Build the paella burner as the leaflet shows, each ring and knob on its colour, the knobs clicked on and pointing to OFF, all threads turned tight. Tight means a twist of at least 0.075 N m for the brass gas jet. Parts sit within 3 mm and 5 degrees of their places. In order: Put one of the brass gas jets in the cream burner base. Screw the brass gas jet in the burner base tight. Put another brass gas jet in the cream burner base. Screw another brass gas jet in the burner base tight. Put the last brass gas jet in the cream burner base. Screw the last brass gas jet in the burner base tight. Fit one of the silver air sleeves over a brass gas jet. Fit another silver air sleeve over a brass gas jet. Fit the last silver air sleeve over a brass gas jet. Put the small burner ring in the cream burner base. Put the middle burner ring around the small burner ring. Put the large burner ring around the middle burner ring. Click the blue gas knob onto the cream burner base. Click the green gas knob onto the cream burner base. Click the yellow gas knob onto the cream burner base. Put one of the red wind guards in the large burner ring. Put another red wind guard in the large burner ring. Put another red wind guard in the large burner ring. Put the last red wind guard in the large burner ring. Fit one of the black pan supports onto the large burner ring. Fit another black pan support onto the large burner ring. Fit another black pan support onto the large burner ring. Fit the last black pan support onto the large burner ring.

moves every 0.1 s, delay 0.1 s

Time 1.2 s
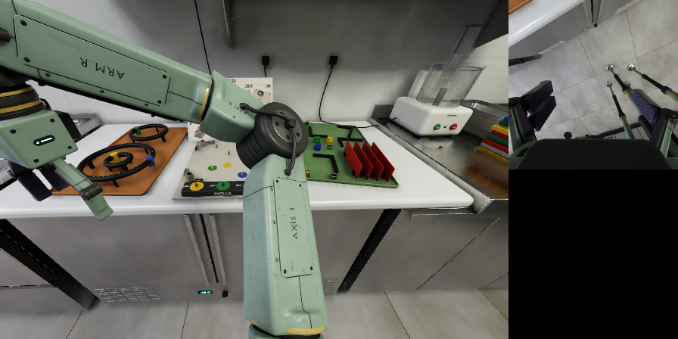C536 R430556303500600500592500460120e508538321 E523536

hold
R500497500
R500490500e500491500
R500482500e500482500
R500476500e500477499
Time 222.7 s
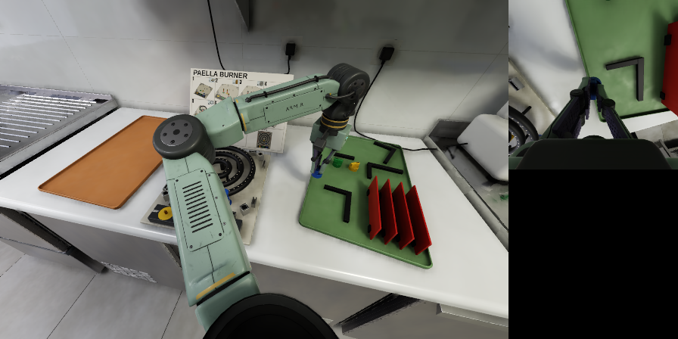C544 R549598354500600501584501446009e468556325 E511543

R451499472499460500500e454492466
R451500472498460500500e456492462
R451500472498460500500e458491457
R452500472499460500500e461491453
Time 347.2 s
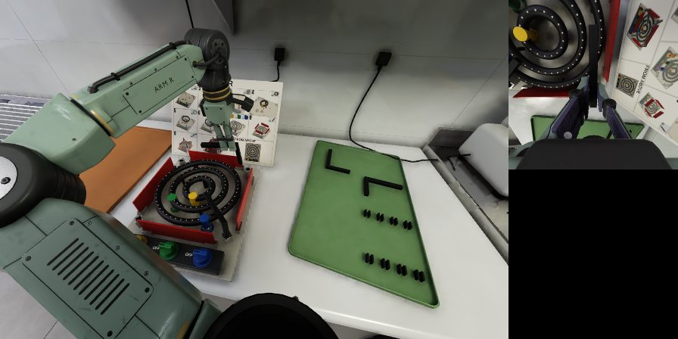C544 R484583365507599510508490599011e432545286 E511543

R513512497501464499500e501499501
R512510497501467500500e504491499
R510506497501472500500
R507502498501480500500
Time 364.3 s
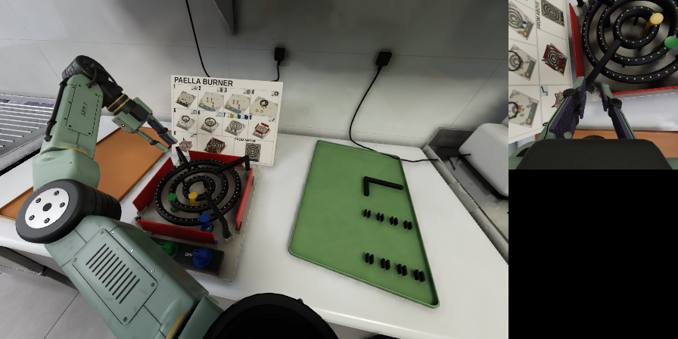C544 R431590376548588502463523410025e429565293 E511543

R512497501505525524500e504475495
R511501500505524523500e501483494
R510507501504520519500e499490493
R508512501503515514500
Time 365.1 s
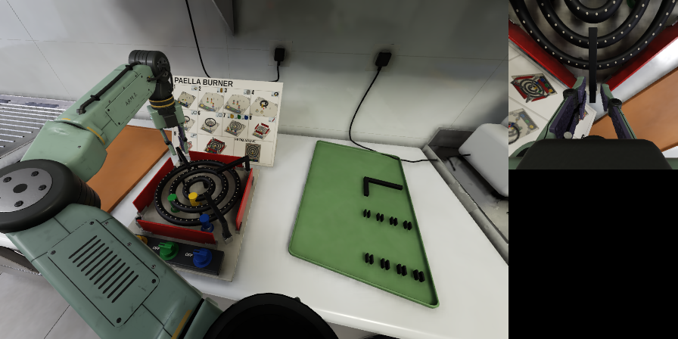C544 R438596377500600500417500445025e429554289 E511543

R500504500
hold
R500500500
hold
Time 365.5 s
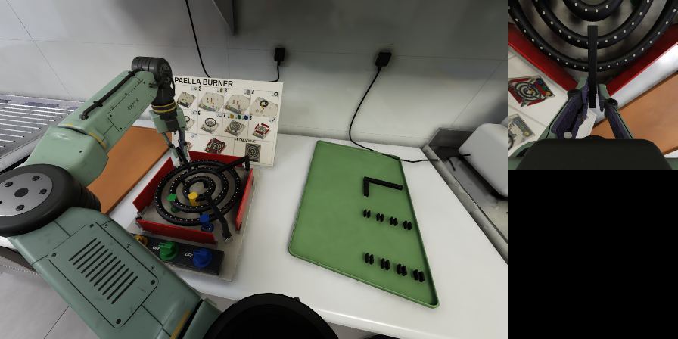C544 R438598377500600500417500445012e429556289 E511543

hold
hold
hold
hold
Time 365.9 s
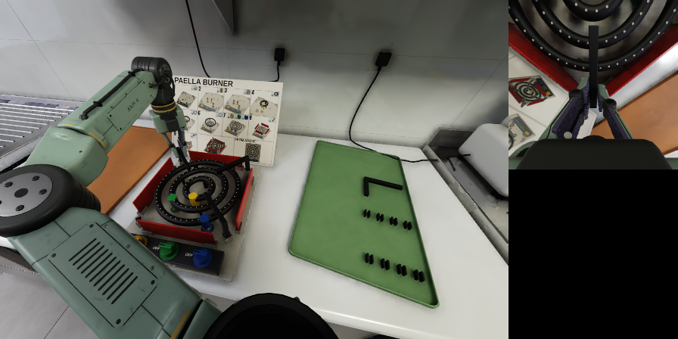C544 R438598377500600500417500445012e429556289 E511543

hold
R500498500
R500494500
R500487500
R501480499e505488501
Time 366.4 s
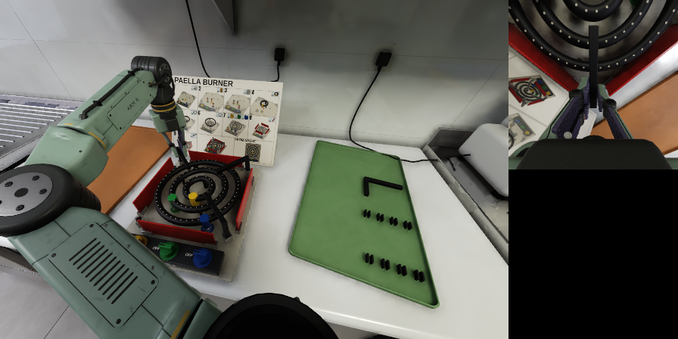C544 R439598377500600500417500445011e429556289 E511543

R500473497500498500500e506483500
R499468494500495500500e506482498
R498469488500489501500
R496475480499482502500
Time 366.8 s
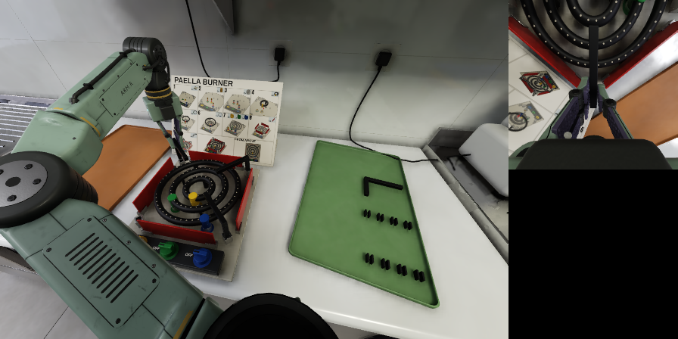C544 R438587376500600500418500442011e431549289 E511543

R494484471499474502500
R492493465499469503500
R491497462498465503500e488497469
R492498461497465502500e489500471
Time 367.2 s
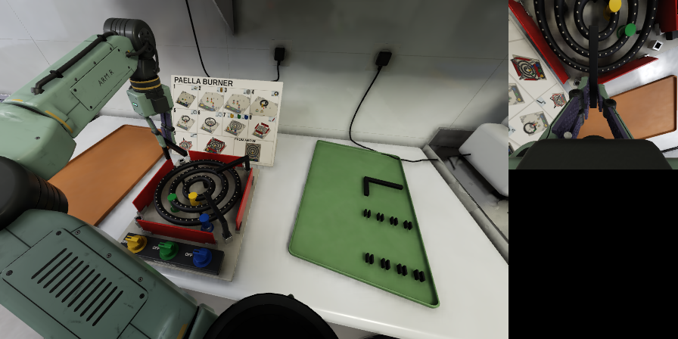C544 R436580364496600499444497417011e428544279 E511543

R492500460497464502500e489503471
R491500460497464502500
R492500461497464501500
R492500461496464501500
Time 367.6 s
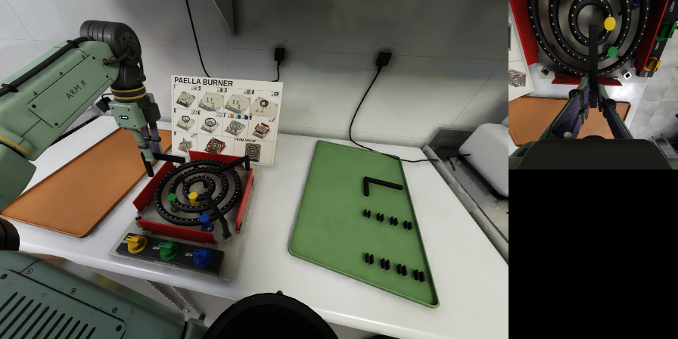C544 R432579347494600493494493400011e424545266 E511543

R492503463496466501500e494504472
R493507467497470500500
R495513475497477500500
R497517483498484500500
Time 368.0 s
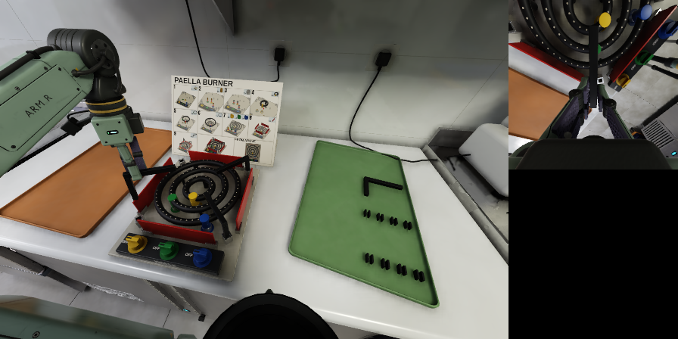C544 R429581332498599487542489410011e421546253 E511543

R499516492499492499500
R499512497
R500506500
R500502500
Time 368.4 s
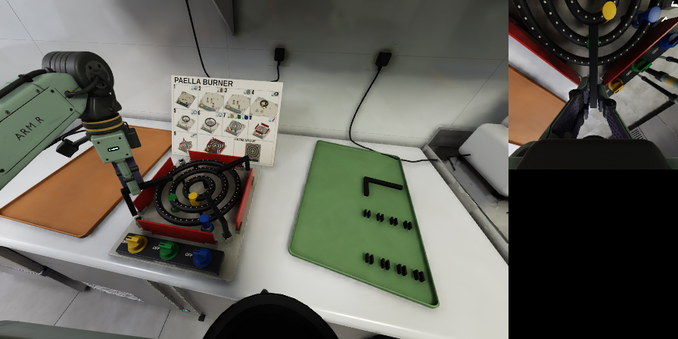C544 R428588327501599485555487418011e419549249 E511543

hold
hold
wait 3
R500507500
R501513500499499501500e499503500
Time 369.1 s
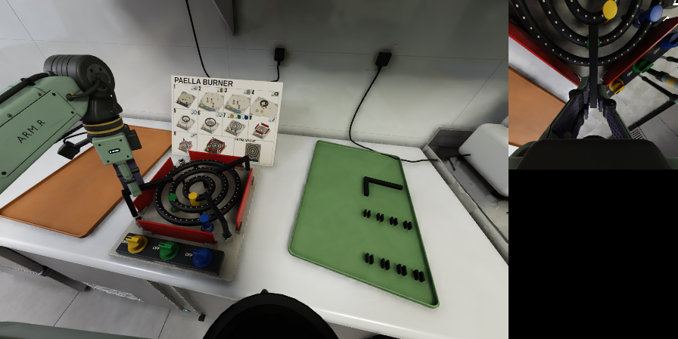C544 R428588327501599485555487417011e419549249 E511543

R500512500e499503500
R500505500e500501500
R500501501
R501500502
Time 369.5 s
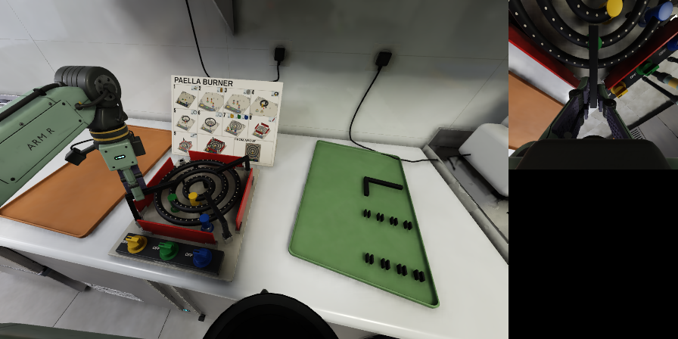C544 R428593327500599484556487418011e419550249 E511543

R501500503
R501500503
R500500500502500499500
R499500498505500499500
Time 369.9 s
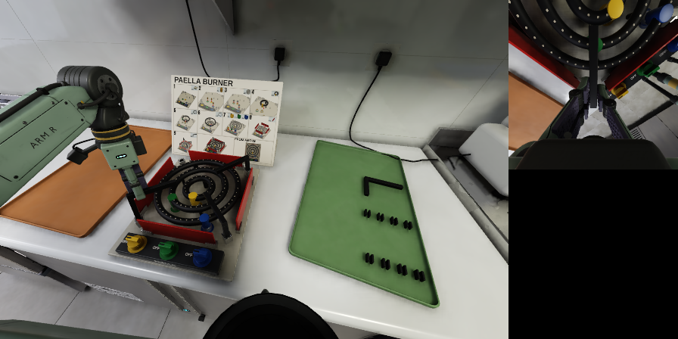C544 R428593328500599484556487418011e419550250 E511543

R499501495508500498500
R499502494509500498500
R499503494508500498500
R499505494507500499500e499508480
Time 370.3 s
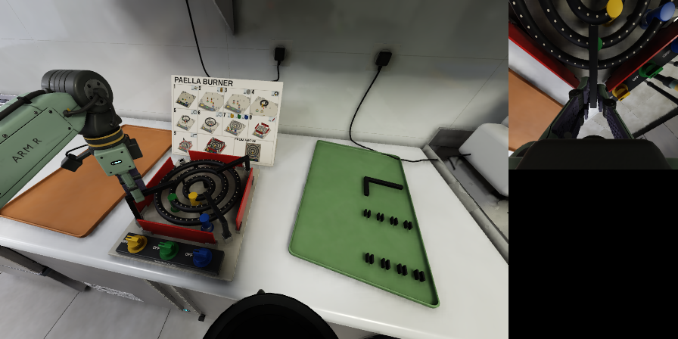C544 R428593326502600493556493417011e418553243 E511543

R499507496505500499500e499507485
R500508497e499506491
R500508498501500499500
R500506499
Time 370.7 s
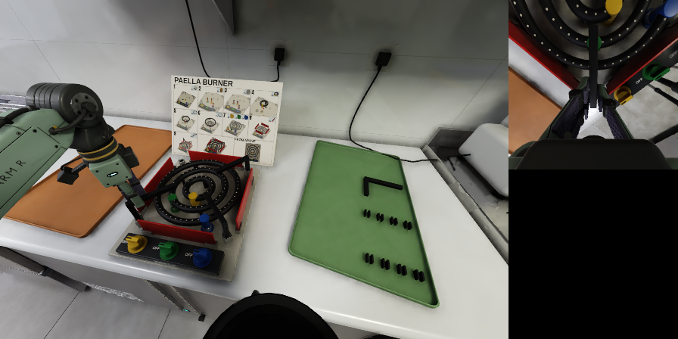C544 R427596324503600501556499417011e417557236 E511543

R500503500
R500501500499500500500
hold
hold
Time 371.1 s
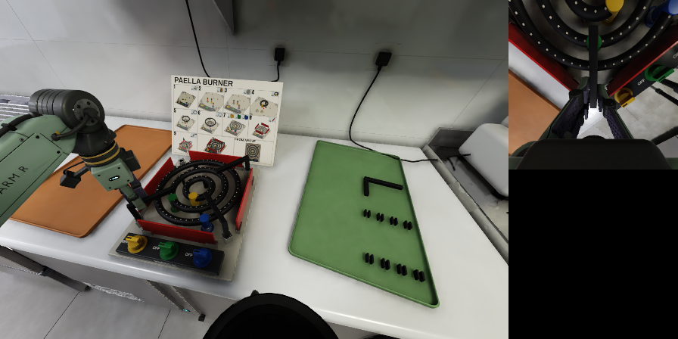C544 R427598324503600501555499417011e417558236 E511543

R500501499500500500510
hold
hold
hold
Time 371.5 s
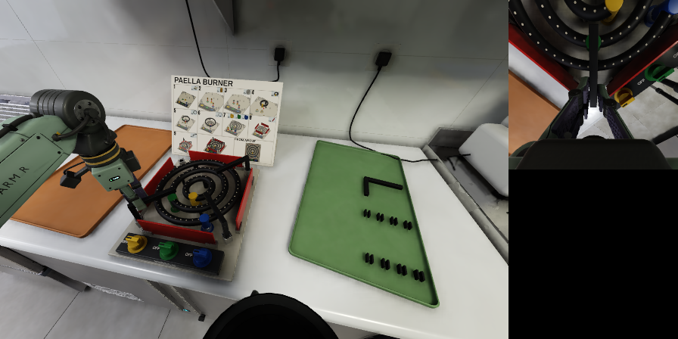C544 R427598324503600502555500417015e417558235 E511543

hold
hold
R500495501
R500489501
R500485500
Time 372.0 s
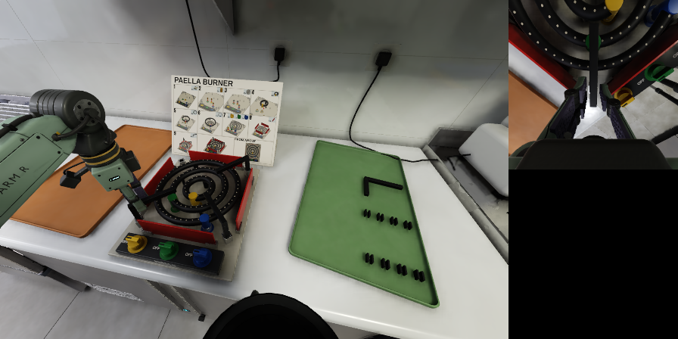C544 R427598324503600501555499417022e417558236 E511543

R502484500500500500503
R508486502499499501500e503487505
R517490504498498503500e504484509
R532495508496497505500e505481517
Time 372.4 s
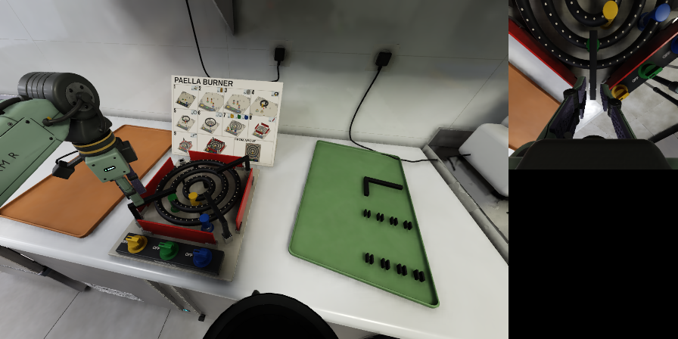C544 R429591324503600501556499417025e418554237 E511543

R545498511495496507500e507477528
R553500513494495509500e507481539
R557500514493494509500e507490553
R561500515492494509500e510495563
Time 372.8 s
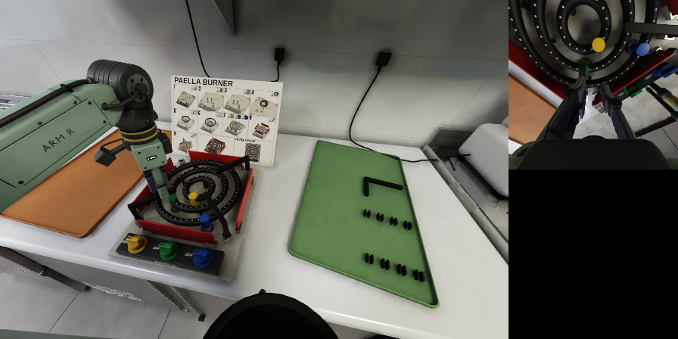C544 R446590328492600494561500421025e421546249 E511543

R562500515492494509500e516496568
R560500514492494509500e523498569
R560500514493494508500
R561500515494494506500
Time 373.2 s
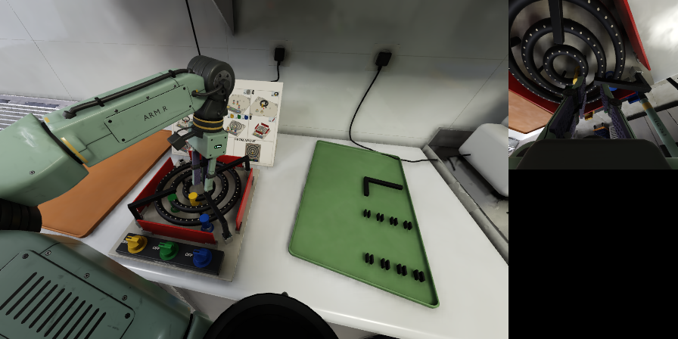C544 R473590334479596481568500426025e428543277 E511543

R562500515495494504500e541487551
R561500514498494502500e541490544
R560500514500494500500e540493538
R560500515500495499500e542496536
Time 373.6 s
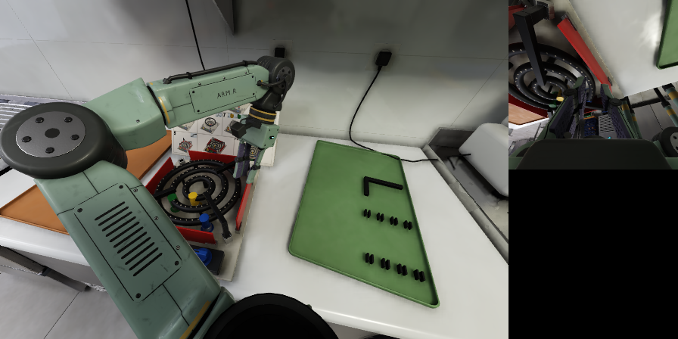C544 R499590340474592472574501433025e446538300 E511543

R561501516500495499500e544499534
R562501516501494499500e546501531
R562500515501494499500e548503528
R560500515501494499500e549505525
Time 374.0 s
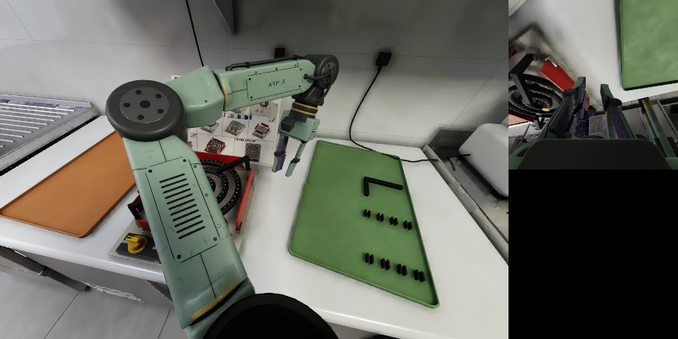C544 R526590347476592470579501439025e466538315 E511543

R561501516501494499500e552507523
R562505516501494499500e554509520
R562510516500494499500e556513517
R561519516500494499500e557519515
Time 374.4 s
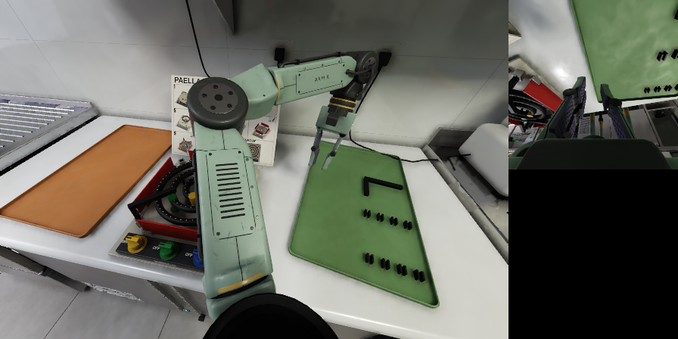C544 R553590353479592468584501446025e489540325 E511543

R560528516501494499500e557522511
R562533516501494499500e562524506
R560530516501494499500e564525500
R556522515501495499500
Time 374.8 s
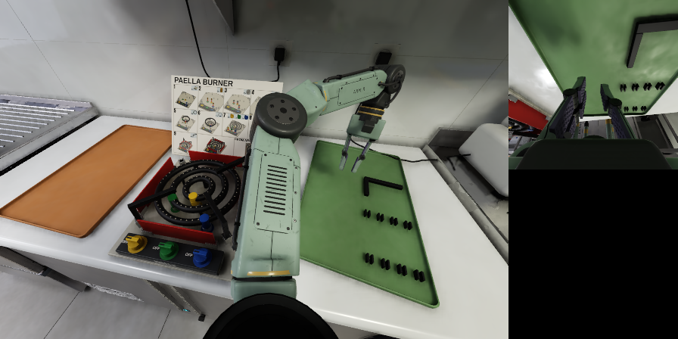C544 R579600359482592465589501454025e516549329 E511543

R546512513502495499500
R531506510
R518502507501498499500
R508501505
